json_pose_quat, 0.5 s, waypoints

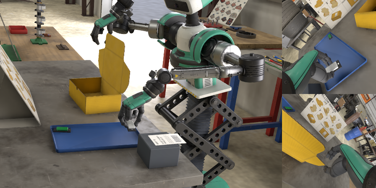R 476 -142 249, 1 -14 -99, 100 8 -1, 28, tips 15 26 124, 23 68 125, 6 69 125, -10 40 66, -21 40 59. L 505 406 66, 0 0 -100, -98 18 0, 22, tips 15 -28 124, 24 -65 125, 7 -65 126, -9 -41 62, -22 -40 56. Base. Camera 1019 1712 688, -36 -87 -34, -93 35 9
{"right": {"position": [0.476, -0.142, 0.249], "rotation": [0.049, 0.677, 0.733, -0.048], "gripper": 0.028, "thumb": [0.015, 0.026, 0.124], "index": [0.023, 0.068, 0.125], "middle": [0.006, 0.069, 0.125], "ring": [-0.010, 0.040, 0.066], "little": [-0.021, 0.040, 0.059]}, "left": {"position": [0.505, 0.406, 0.066], "rotation": [0.000, -0.642, 0.767, 0.000], "gripper": 0.022, "thumb": [0.015, -0.028, 0.124], "index": [0.024, -0.065, 0.125], "middle": [0.007, -0.065, 0.126], "ring": [-0.009, -0.041, 0.062], "little": [-0.022, -0.040, 0.056]}, "base": [0.000, 0.000, 0.000]}

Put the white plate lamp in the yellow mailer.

{"right": {"position": [0.476, -0.142, 0.248], "middle": [0.007, 0.068, 0.125], "ring": [-0.010, 0.041, 0.066], "little": [-0.022, 0.039, 0.059]}, "left": {"position": [0.518, 0.328, 0.107], "rotation": [0.004, -0.492, 0.870, -0.016], "gripper": 0.007, "thumb": [0.017, -0.043, 0.121], "index": [0.023, -0.057, 0.124], "middle": [0.006, -0.058, 0.123], "ring": [-0.010, -0.041, 0.059], "little": [-0.021, -0.041, 0.054]}}
